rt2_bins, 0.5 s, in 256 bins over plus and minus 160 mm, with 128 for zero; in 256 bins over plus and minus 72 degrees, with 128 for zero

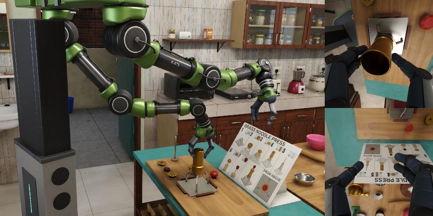R 725 -376 379, -11 4 -99, 28 96 1, 61, tips 0 -40 145, 12 39 146, -12 38 146. L 557 -161 190, -18 10 -98, 86 -46 -21, 45, tips 0 33 145, 12 -30 147, -12 -30 147. Base. Camera -526 -1037 774, 67 70 -25, 73 -69 2

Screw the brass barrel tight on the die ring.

0 128 128 128 128 128 128 130 128 128 128 128 128 128 128 128 128 128 129 128 128 128 207 135 128 135 128 128 122 128 128 121 128 128 128 128
